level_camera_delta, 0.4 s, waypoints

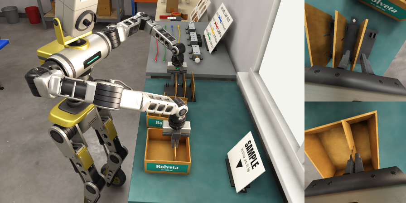R 102 797 733, 0 100 0, 100 0 -6, 3. L 146 792 1228, 0 100 0, -100 0 6, 32. Base. Camera 875, 0 61 79, 100 -1 0

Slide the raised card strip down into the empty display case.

R500502500500500500497 L500500500
